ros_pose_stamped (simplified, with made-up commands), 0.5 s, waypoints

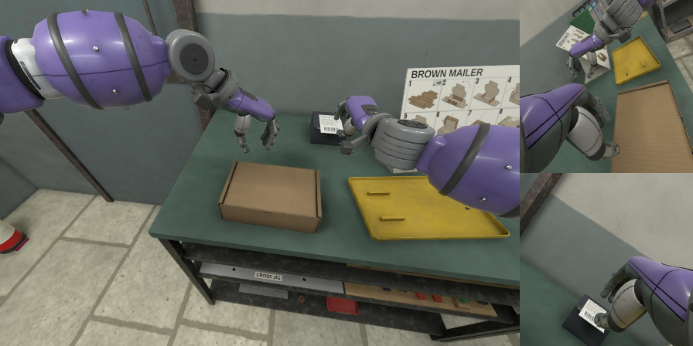R 669 -121 165, 60 14 -79, 77 15 62, 26, tips 15 26 124, 21 68 125, 4 67 125, -13 68 122. L 534 83 170, 0 0 -100, -47 88 0, 34, tips 15 -23 125, 21 -72 125, 4 -71 125, -12 -72 122. Base. Head 10 46. Camera 166 13 466, 69 12 -72, 17 -99 0
right_pose: {position: {x: 0.6693, y: -0.1207, z: 0.1649}, orientation: {x: 0.600, y: 0.731, z: 0.260, w: 0.197}}
right_gripper: {position: 0.0260}
right_thumb: {thumb_x: 0.0150, thumb_y: 0.0264, thumb_z: 0.1245}
right_index: {index_x: 0.0210, index_y: 0.0676, index_z: 0.1254}
right_middle: {middle_x: 0.0041, middle_y: 0.0673, middle_z: 0.1250}
right_ring: {ring_x: -0.0126, ring_y: 0.0677, ring_z: 0.1218}
left_pose: {position: {x: 0.5339, y: 0.0831, z: 0.1702}, orientation: {x: -0.242, y: 0.970, z: -0.002, w: 0.000}}
left_gripper: {position: 0.0339}
left_thumb: {thumb_x: 0.0154, thumb_y: -0.0225, thumb_z: 0.1248}
left_index: {index_x: 0.0210, index_y: -0.0716, index_z: 0.1255}
left_middle: {middle_x: 0.0042, middle_y: -0.0713, middle_z: 0.1254}
left_ring: {ring_x: -0.0121, ring_y: -0.0717, ring_z: 0.1217}
base: {forward: 0.0000, left: 0.0000, turn_left: 0.000}
head: {pan: 0.168, tilt: 0.802}

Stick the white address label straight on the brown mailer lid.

right_pose: {position: {x: 0.7177, y: -0.1429, z: 0.1715}, orientation: {x: 0.569, y: 0.723, z: 0.307, w: 0.243}}
right_gripper: {position: 0.0259}
right_thumb: {thumb_x: 0.0148, thumb_y: 0.0265, thumb_z: 0.1245}
right_index: {index_x: 0.0209, index_y: 0.0675, index_z: 0.1247}
right_middle: {middle_x: 0.0041, middle_y: 0.0673, middle_z: 0.1248}
left_pose: {position: {x: 0.5337, y: 0.0832, z: 0.1696}, orientation: {x: -0.241, y: 0.970, z: -0.001, w: 0.000}}
left_gripper: {position: 0.0342}
left_thumb: {thumb_x: 0.0155, thumb_y: -0.0222, thumb_z: 0.1249}
left_index: {index_x: 0.0210, index_y: -0.0717, index_z: 0.1252}
left_middle: {middle_x: 0.0042, middle_y: -0.0715, middle_z: 0.1255}
left_ring: {ring_x: -0.0122, ring_y: -0.0725, ring_z: 0.1217}
